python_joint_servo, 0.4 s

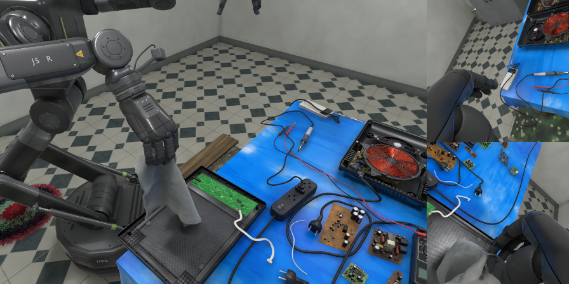R joints 30 101 -25 126 67 -80 80, 362 -461 276, -6 5 -100, 71 -70 -8, 2, tips 17 41 122, 21 58 125, 3 58 125, -12 53 122, -28 55 109. L joints 95 1 -49 66 40 -104 45, 600 -3 447, -1 0 -100, -100 0 1, 96, tips 15 12 123, 21 -106 124, 4 -106 125, -13 -107 122, -28 -104 102. Torso joints 266. Camera 428 -914 667, 8 77 -63, 99 -10 0
right.servo_j([0.524, 1.758, -0.434, 2.207, 1.166, -1.388, 1.401])
right.gripper.move(0.002)
right.move_thumb(0.017, 0.041, 0.122)
right.move_index(0.021, 0.058, 0.125)
right.move_middle(0.003, 0.058, 0.125)
right.move_ring(-0.012, 0.053, 0.122)
right.move_little(-0.028, 0.055, 0.109)
left.servo_j([1.655, 0.019, -0.855, 1.157, 0.695, -1.822, 0.783])
left.gripper.move(0.096)
left.move_thumb(0.015, 0.012, 0.123)
left.move_index(0.021, -0.106, 0.124)
left.move_middle(0.004, -0.106, 0.125)
left.move_ring(-0.013, -0.107, 0.122)
left.move_little(-0.028, -0.104, 0.102)
torso.move(0.266)

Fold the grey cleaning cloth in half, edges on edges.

right.servo_j([0.547, 1.764, -0.395, 2.021, 1.260, -1.339, 1.155])
right.gripper.move(0.000)
right.move_thumb(0.016, 0.051, 0.118)
right.move_index(0.021, 0.050, 0.122)
right.move_middle(0.005, 0.054, 0.123)
